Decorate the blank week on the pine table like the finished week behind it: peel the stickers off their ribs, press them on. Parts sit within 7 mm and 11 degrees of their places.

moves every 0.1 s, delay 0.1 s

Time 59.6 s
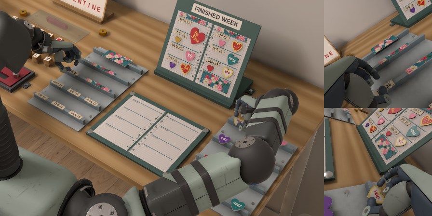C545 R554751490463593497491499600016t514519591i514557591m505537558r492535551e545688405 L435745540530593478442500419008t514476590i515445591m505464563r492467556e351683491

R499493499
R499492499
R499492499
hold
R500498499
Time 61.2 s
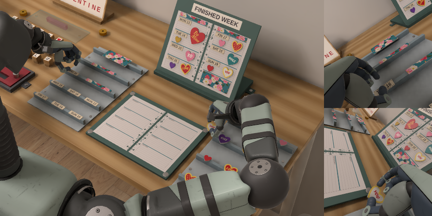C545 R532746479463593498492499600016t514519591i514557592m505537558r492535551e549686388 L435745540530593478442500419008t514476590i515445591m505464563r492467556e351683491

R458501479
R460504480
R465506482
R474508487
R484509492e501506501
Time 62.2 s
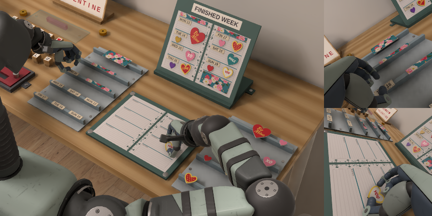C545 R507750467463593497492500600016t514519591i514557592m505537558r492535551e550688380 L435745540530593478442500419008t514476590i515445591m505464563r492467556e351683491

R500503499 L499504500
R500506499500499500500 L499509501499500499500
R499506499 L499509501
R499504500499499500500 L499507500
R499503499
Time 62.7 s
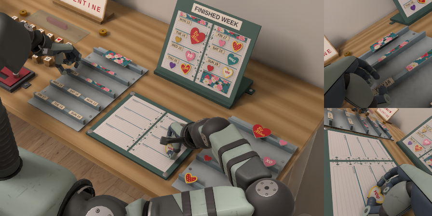C545 R506752467463593497491500600016t514519591i514557592m505537558r492535551e550689380 L435749541531592478442500419008t514476590i515445591m505464563r492467556e351684491

L500501499
hold
hold
Rt499501499 Lt500499500i500501500
Rt499500500i500499500 Lt500496500i500505500
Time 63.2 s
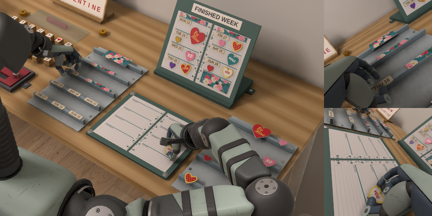C545 R506753467463593496490501600016t514519591i514557592m505537558r492535551e550689381 L435750541531592478442500419008t514476590i515445591m505464563r492467556e351685491

Rt500499500i500501500
Li500505500
Ri500502500 Lt500502500i500505500
Rt500498500i499504500m500500502r500499502 Lt500503500i500505500
Rt500499500m500500504r500499503 Lt500502500i500501500
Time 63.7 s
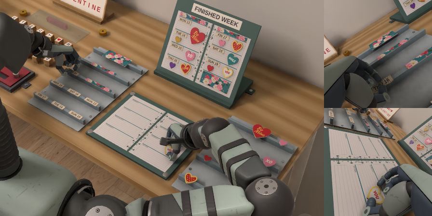C545 R506753467463593496491501600017t514518591i514558592m505537558r492535551e550689381 L435750541531592478442500419003t514474591i515451592m505464563r492467556e351685491

Rr500499503 Lt500498499i500502498m500500499r500499499
Ri500501500r500500502 Lm500500497r500500498
Rm500500501r500500502 Lt501497499i501503499r500500497
Lm500500497
Lr500500498
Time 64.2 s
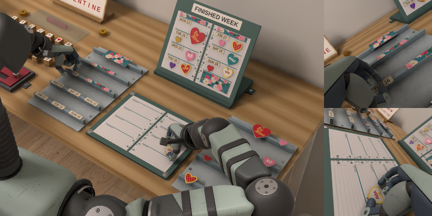C545 R506753467463593496490501600020t514517591i514562592m505537562r492534555e550689381 L435750541531592478442500419003t514474590i516453592m505464560r492466554e351685491

Rm500500501 Lt500497499m500500498r500499498
R500498499
R500496501501500500500
R499496509506502501500
R498497515511504501500 L500498499
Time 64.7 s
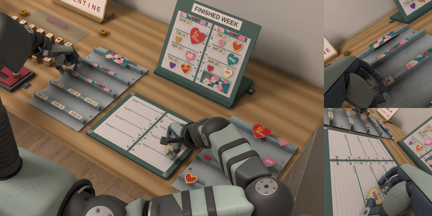C545 R506752467463593497491499600020t514517591i514562592m505537563r492534556e550689381 L435750541531592478442500419003t515474591i516453592m505463558r492465551e351685491

R498499511508504501500 L500495499
R499501503 L500493499
R500502499501500500500 L499492499
R500501499 L499492499
R500501499
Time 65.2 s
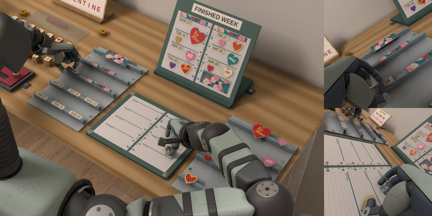C545 R506753472462592507495490599020t514517590i514562592m505537563r492534556e551691381 L435747541531592478442500419003t514474591i516453592m505464558r492465551e351684491

hold
L500499500
R500502499
hold
hold
R500498499t499500501 L502498494
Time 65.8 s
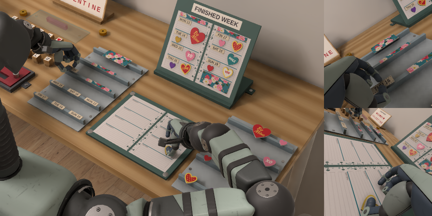C545 R506753472462592507495490599020t515517590i514562592m505537563r492534556e551691380 L435746541531592478442500419003t514474591i516453592m505464558r492465551e351683491

R501494499t498498501i500502500 L506497488
R506488500t497494501i499505500 L512496478
R514485501500500500500t499492501i499508501 L517496469
R527486503499500500500t500493501i499507501 L521497463e505497501
R539489505498499500500 L523498460e509496503
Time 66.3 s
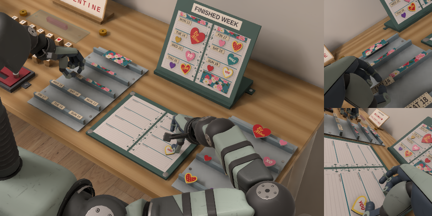C545 R510748472462592507495490599029t512511592i513568592m505537563r492534556e550690379 L441745531531592478442500419003t514474591i516453592m505464558r492465551e351682490

R549493506497499500500 L524499458e514494504
R553495507497499500500 L524499458
R554498507497499500500 L524500458
R554499507 L524499459
R554500507498500499500 L524500459
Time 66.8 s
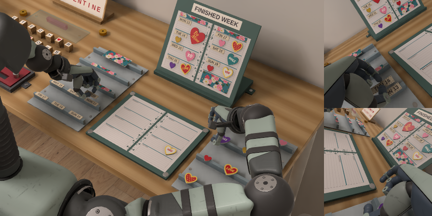C545 R537746476461592502493495600033t513508592i513570593m505537563r492534556e550688382 L454745509531592477442500419003t514474591i516453592m505464558r492465551e358678492

R553500507497500499500 L523500459501500500500
R550500507497499500500 L521503461
R544500507498499500500 L519505466
R532500505499500499500 L514508475
R520500503 L508509484
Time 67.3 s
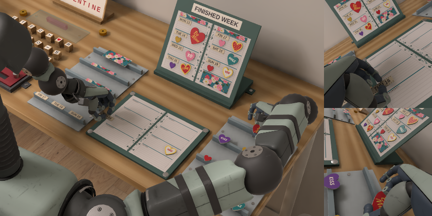C545 R564746480462592497491499600033t513508592i513570593m505537563r492534556e547687398 L466747489531593478442500419003t514474591i516453592m505464558r492465551e376670493

R509499500 L503505492
L500501497
hold
hold
R499499500499500500500
